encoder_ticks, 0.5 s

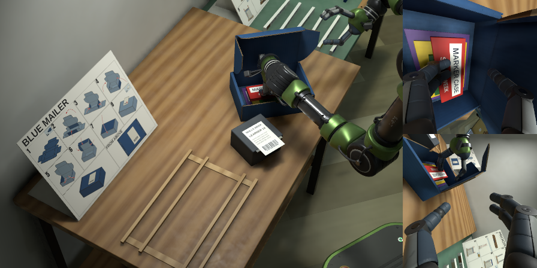R joints 4 31 54 50 -93 -71, 670 -41 173, 23 97 -5, 36 -3 93, 72, tips 0 -45 145, 12 44 147, -12 44 147. L joints 8 4 91 46 -35 130, 653 220 85, 49 -16 -86, 81 -27 51, 68, tips 0 42 145, 12 -43 147, -12 -43 147. Torso joints 659. Base. Camera -458 1082 1444, 56 -32 -76, -50 -87 0
2093,2402,2661,2612,989,1238,72,0,-45,145,12,44,147,-12,44,147,2136,2094,3081,2576,1651,3530,68,0,42,145,12,-43,147,-12,-43,147,659,0,0,2048

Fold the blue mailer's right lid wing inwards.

2091,2420,2629,2606,989,1233,72,0,-45,146,12,44,147,-12,43,146,2137,2090,3061,2608,1664,3494,86,0,42,145,12,-59,147,-12,-62,146,658,0,0,2048
